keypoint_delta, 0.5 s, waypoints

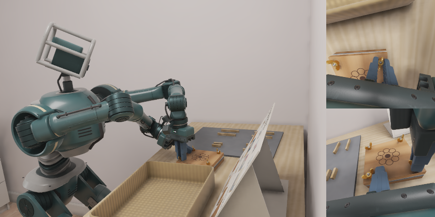R 65 445 1155, 77 45 -45, -50 1 -86, 0. L 32 442 1085, 1 100 1, -68 0 73, 13. Base. Camera 493, -2 22 97, 100 9 0

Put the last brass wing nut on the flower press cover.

R501514499494513503495512503 L503502499486500515513500486 B500500500
